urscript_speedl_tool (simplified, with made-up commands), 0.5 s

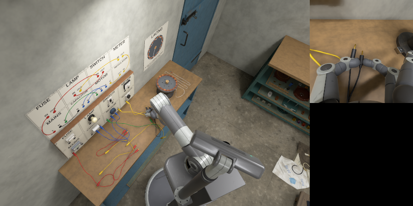R 75 1549 908, -40 63 67, 80 -12 59, 6, tips 0 -16 157, 30 124 158, 0 13 160, -30 123 159. Base. Camera 2381, 6 85 53, 100 -7 0

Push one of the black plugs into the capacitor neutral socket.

speedl(in_tool([0.019, 0.003, -0.016, 0.00, 0.00, 0.00]), a=5)
rq_move(255)
set_thumb([0.000, 0.018, -0.010])
set_index([0.000, -0.027, 0.019])
set_middle([0.000, -0.024, -0.017])
set_ring([0.000, -0.022, 0.019])
set_base([0.000, 0.000, 0.000])
